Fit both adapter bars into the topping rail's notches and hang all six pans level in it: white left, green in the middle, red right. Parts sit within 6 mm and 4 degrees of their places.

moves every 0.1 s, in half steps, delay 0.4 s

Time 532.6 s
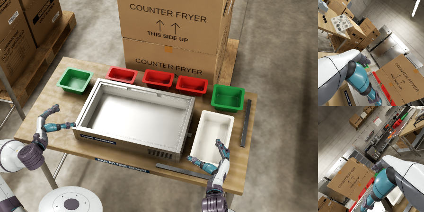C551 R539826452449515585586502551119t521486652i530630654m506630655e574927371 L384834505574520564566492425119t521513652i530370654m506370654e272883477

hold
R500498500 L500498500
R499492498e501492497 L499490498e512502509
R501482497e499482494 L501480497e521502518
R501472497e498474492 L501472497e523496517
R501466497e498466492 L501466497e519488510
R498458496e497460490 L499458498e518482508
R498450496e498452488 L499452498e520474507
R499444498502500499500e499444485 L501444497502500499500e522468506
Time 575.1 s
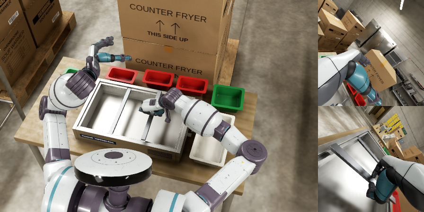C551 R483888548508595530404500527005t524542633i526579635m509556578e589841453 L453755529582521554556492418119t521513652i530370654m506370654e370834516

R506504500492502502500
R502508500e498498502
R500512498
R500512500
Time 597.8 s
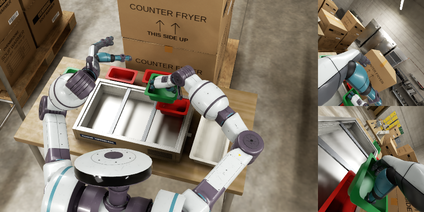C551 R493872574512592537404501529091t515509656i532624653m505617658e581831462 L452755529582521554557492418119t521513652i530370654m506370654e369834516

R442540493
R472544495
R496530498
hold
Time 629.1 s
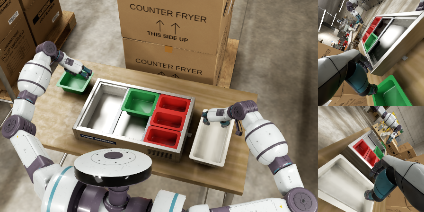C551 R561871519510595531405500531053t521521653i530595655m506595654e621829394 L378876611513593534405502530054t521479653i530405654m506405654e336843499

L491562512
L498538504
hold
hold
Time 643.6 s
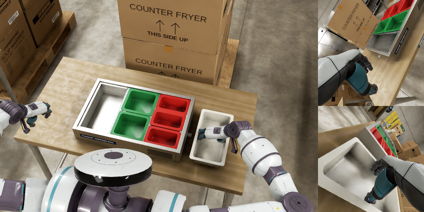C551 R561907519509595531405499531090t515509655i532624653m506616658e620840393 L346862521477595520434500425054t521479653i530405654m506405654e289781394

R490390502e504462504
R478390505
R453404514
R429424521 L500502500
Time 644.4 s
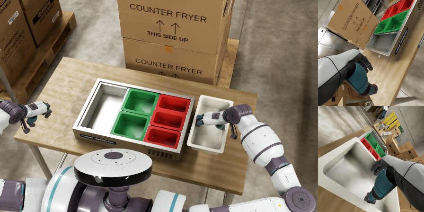C551 R553875521510595531405500531091t515509656i532624653m506616658e620831398 L346861521477595520434500425054t521479653i530405654m506405654e289780394

R389498531e468504580
R391498533e462500584
R391500533e458500584
R391498533e454500582
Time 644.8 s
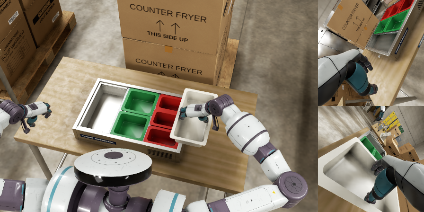C551 R531872528510595530405500531091t515509656i532624653m506616658e615830415 L346862521477595520434500425054t521479653i530405654m506405654e289780394

R389498531e450500582
R389496531e446500581
R389500531e440502581
R391496533e436500579
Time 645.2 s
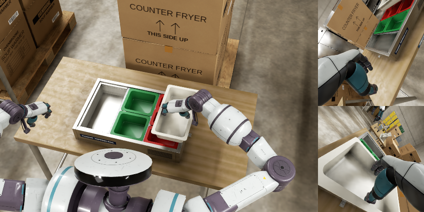C551 R509872535510595530405500531091t515509656i532624653m506616658e606830432 L346862521477595520434500425054t521479653i530405654m506405654e289780394

R391500533e432500577
R391498531e429498573
R391496533502500502500e423498572
R391498531e421498568
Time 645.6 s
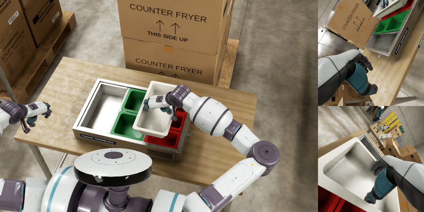C551 R487872542510595530405501531091t515509656i532624653m506616658e594830449 L346862521477595520434500425054t521479653i530405654m506405654e289780394

R389498531e415498566
R391498533e415500560
R391498533e413498556
R391500533e408496552
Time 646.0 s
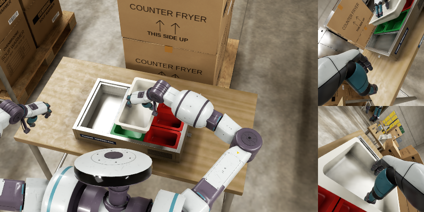C551 R464872549510595530405500531091t515509656i532624653m506616658e578829465 L346862521477595520434500425054t521479653i530405654m506405654e289780394

R391498533e406496549
R393498533e404496545
R397510531e406504539
R409522526e415510530
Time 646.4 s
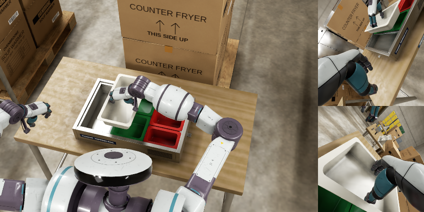C551 R439872557510595530405500531091t515509655i532624653m506616658e560829477 L346862521477595520434500425054t521479653i530405654m506405654e289780394

R441538517e445520517
R474544509e476524505
R498530504
R504512500
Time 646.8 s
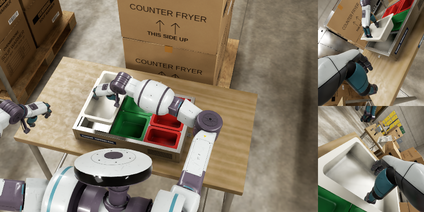C551 R421874562510595530405500531091t515509655i532624653m506616658e540829485 L346862521477595520434500425054t521479653i530405654m506405654e289781394

hold
hold
R502518500
R506540498
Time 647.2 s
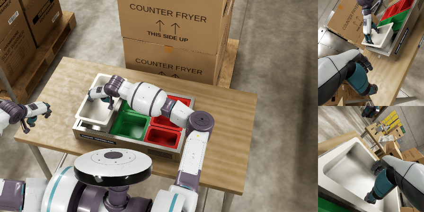C551 R418880563510595531405500531091t515509655i532624653m506616658e537832486 L346862521477595520434500425054t521479653i530405654m506405654e289781394

R508554498
R506550498
R502548500e500522496
R500542498
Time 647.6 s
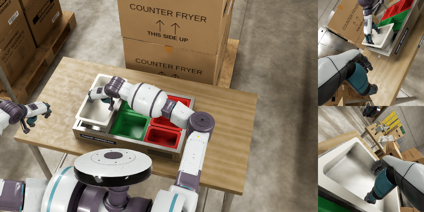C551 R418885563510595531405500531091t515509655i532624653m506616658e537835486 L345862521477595520434500425054t521479653i530405654m506405654e289781394

R498532498
R498522498
R496510502
R496504500
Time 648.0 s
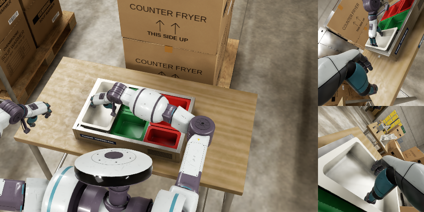C551 R419896563510595531405500531091t515509655i532624653m506616658e538840485 L346862521477595520434500425054t521479653i530405654m506405654e289780394

R496504500
R496504500
R498508500
R500510500
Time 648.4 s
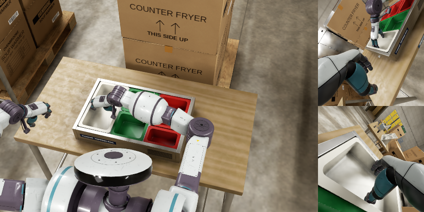C551 R418898563509595531405499531091t515509655i532624653m506616658e537842485 L346862521477595520434500425054t521479653i530405654m506405654e289780394

hold
hold
R500502500t507488498i498490502m499506497
R500500502500498500500t507491498i498487502m499502497
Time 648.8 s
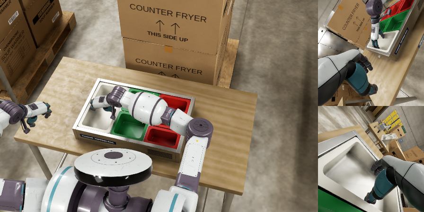C551 R417899563509595531405499531091t515509655i532624653m507616658e536843484 L346862521477595520434500425054t521479653i530405654m506405654e289780394

Rt506495498i499484501m500500497
R500500502t504498498i500487500m500500498
R500500502502500500500t503501499i500489500m499498499
R498500502t502504499i500490500m499495499
Rt501506500i500495500m499492500
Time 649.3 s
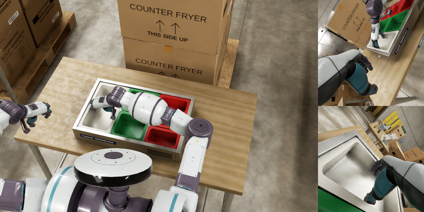C551 R417899563509595531404499530080t519510655i530611655m506610655e536843485 L346862521477595520434500425054t521479653i530405654m506405654e289780394

R496494500t500509500i500495500m500490500
R498474500t500503500i500496500m500495500
R498448500t500503500m500495500e500466506
R504420498t500503500i500497500m500499500e506450508
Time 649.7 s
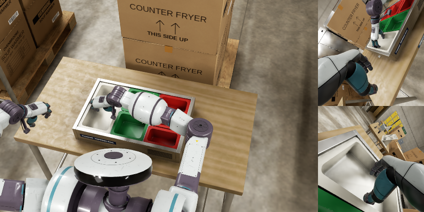C551 R417899564509594532404499529069t521513653i530599655m506606654e536843485 L346862521477595520434500425054t521479653i530405654m506405654e289780394

R510400496t501515498i500491499m500495499e512442505
R535406482498504500500t500501500i500501500m500498500
R563422469498508500500i500503500
R590452458498512500500
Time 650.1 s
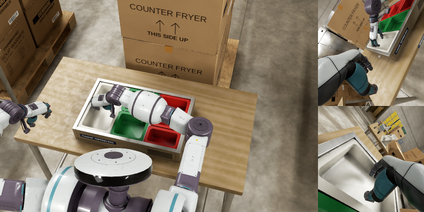C551 R417893564509594532404499529057t521519653i530595655m506597654e537837485 L346862521477595520434500425054t521479653i530405654m506405654e289780394

R602470453500514500500e598478461
R606482451500514500500
R604482451498514498500
R604486449496514498500
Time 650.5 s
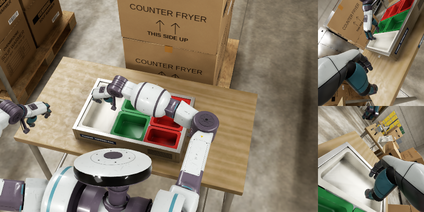C551 R425875559510594531406499533052t521522653i530595654m506595654e548829482 L345862521477595520434500425054t521479653i530405654m506405654e289781394

R604484451498514500500e591488442
R606486451498514500500e591486436
R606484449498514498500e585486434
R606484449498514498500e583488428
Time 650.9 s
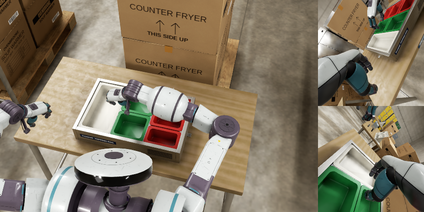C551 R447870549513594530409499542054t521521653i530595654m506595654e568827472 L346862521477595520434500425054t521479653i530405654m506405654e289781394

R606486451498514498500e577490426
R606484451498514500500e574490420
R604484451498514500500e572490416
R606482451498516500500e570488411
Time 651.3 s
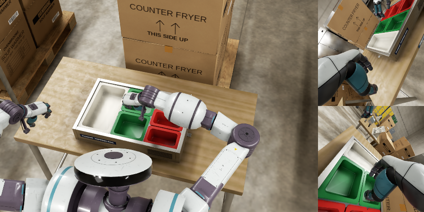C551 R468867539516594529414499551054t521521653i530595654m506595654e586825458 L346862521477595520434500425054t521479653i530405654m506405654e289781394

R606484451498514498500e564488409
R602484451498514498500e560490407
R592486456498512498500e550490414
R572490466498510500500
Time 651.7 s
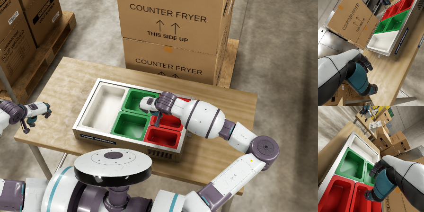C551 R489863529518594527419499559054t521521653i530595654m506595654e601823441 L346862521477595520434500425054t521479653i530405654m506405654e289780394

R551494478498508500500
R525498489
hold
hold
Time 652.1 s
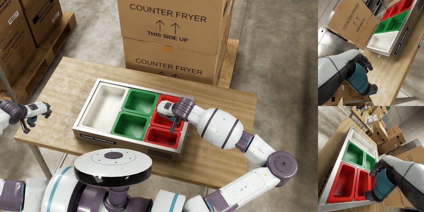C551 R509860519521594525425499566054t521521653i530595654m506595654e612821423 L346862521477595520434500425054t521479653i530405654m506405654e289780394

hold
hold
hold
hold
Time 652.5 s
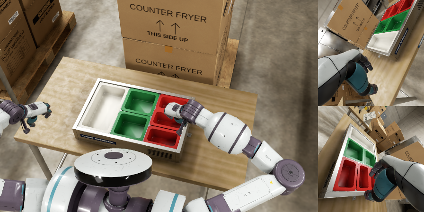C551 R514859517522595524427499568054t521521653i530595654m506595654e613821420 L346862521477595520434500425054t521479653i530405654m506405654e289780394

hold
hold
hold
hold
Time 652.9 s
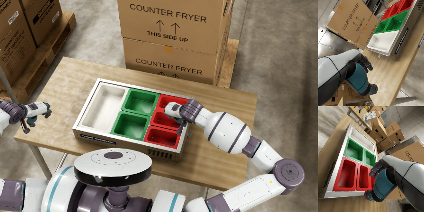C551 R514859517522595524427500568054t521521653i530595654m506595654e613821420 L346862521477595520434500425054t521479653i530405654m506405654e289780394

hold
hold
hold
hold
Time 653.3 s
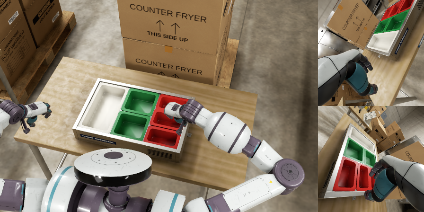C551 R514859517522595524427500568054t521521653i530595654m506595654e613821420 L346862521477595520434500425054t521479653i530405654m506405654e289780394

done
